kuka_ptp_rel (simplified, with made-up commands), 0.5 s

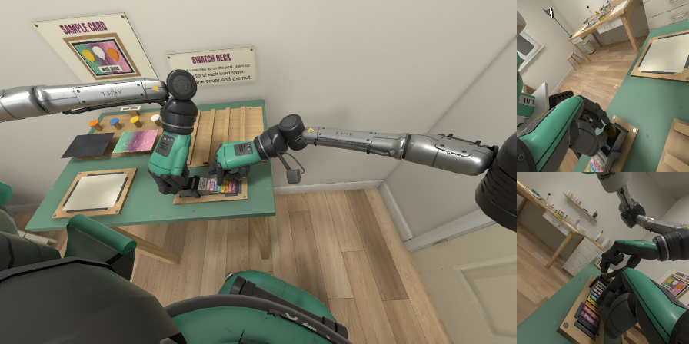R joints 90 2 -108 75 -17 43 84, 332 241 834, -27 43 -86, -47 72 51, 0, tips 21 44 80, 17 49 125, 6 44 74, -10 40 66, -22 39 60. L joints 99 80 -101 124 -73 110 40, 286 324 866, 0 0 -100, 99 -11 0, 10, tips 8 -39 121, 24 -64 125, 6 -63 125, -10 -40 64, -22 -40 56. Torso joints 208. Base. Head 23 47. Camera 143 29 1244, 50 27 -82, 38 -92 -7

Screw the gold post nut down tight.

R: PTP_REL {A1 3.49, A2 2.31, A3 0.82, A4 4.10, A5 0.56, A6 -0.38, A7 2.38}
L: PTP_REL {A1 3.73, A2 6.38, A3 5.38, A4 -2.01, A5 9.13, A6 4.03, A7 9.35}
L: GRIP(51.3)
L: SET_thumb({thumb_x 2.4, thumb_y 17.4, thumb_z 0.2})
L: SET_index({index_x -0.1, index_y -16.8, index_z 0.1})
L: SET_middle({middle_x 0.2, middle_y -17.5, middle_z 0.3})
L: SET_little({little_x -0.2, little_y 0.2, little_z 1.9})
SET_base({forward 0.2, left 0.3, turn_left -0.02})
